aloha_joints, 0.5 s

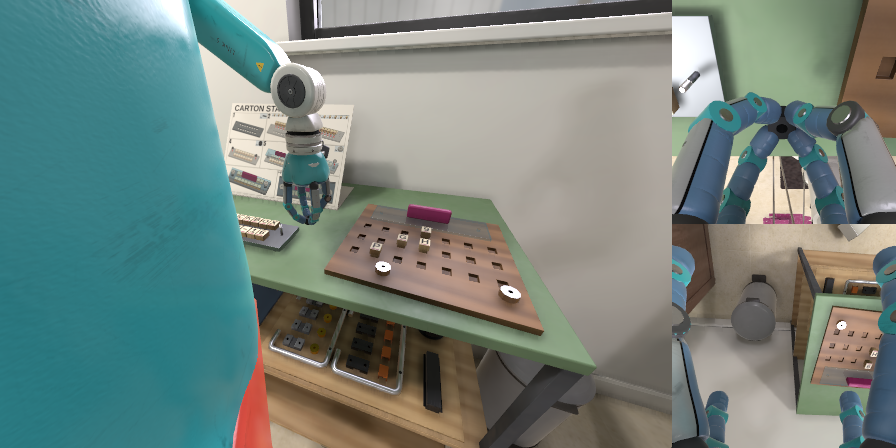R joints 99 38 -52 83 102 -115 -19, 450 -108 410, -1 0 -100, 0 100 0, 126, tips 0 -73 123, 72 0 123, 0 72 123, -72 0 123. L joints 49 104 -81 131 -101 55 39, 274 446 81, 1 0 -100, 100 -6 1, 11, tips 0 10 123, 12 0 123, 0 -14 122, -12 0 123. Torso joints 472. Base. Head 60 30. Camera 122 78 290, 43 75 -50, 87 -50 0
[0.864, 1.809, -1.406, 2.285, -1.758, 0.967, 0.685, 0.08, 0.000, 0.010, 0.123, 0.012, 0.000, 0.123, 0.000, -0.014, 0.122, -0.012, 0.000, 0.123, 1.731, 0.666, -0.912, 1.450, 1.780, -2.010, -0.333, 1.00, 0.000, -0.073, 0.123, 0.072, 0.000, 0.123, 0.000, 0.072, 0.123, -0.072, 0.000, 0.123, 0.472, 0.000, 0.000, 0.000, 1.046, 0.524]

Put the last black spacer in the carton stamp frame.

[0.750, 1.962, -1.478, 2.218, -1.697, 0.778, 0.437, 0.00, 0.000, -0.006, 0.113, -0.011, 0.000, 0.108, 0.000, 0.008, 0.109, 0.010, 0.000, 0.108, 1.731, 0.666, -0.912, 1.451, 1.780, -2.010, -0.333, 1.00, 0.000, -0.073, 0.123, 0.072, 0.000, 0.123, 0.000, 0.072, 0.123, -0.072, 0.000, 0.123, 0.472, 0.000, 0.000, 0.000, 1.045, 0.524]
